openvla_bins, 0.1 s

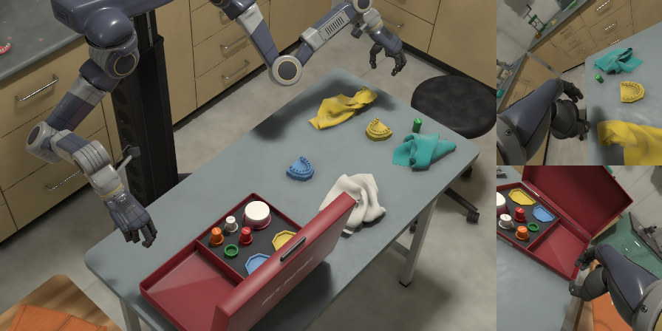R -268 171 1704, 0 67 74, 74 49 -45, 38, tips 15 20 124, 24 74 125, 6 73 125, -10 40 66, -22 39 60. L 425 -305 2149, 0 68 74, -93 -28 25, 49, tips 14 -15 124, 24 -79 126, 7 -79 125, -10 -40 66, -22 -39 60. Base. Camera 2353, 0 -67 -74

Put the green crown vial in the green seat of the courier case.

128 127 128 128 128 128 102 128 128 128 128 128 128 128 128 128 128 128 128 128 128 128 128 127 129 127 128 128 132 128 128 128 128 128 128 128 128 128 128 128 128 128 128 128 139 123 128
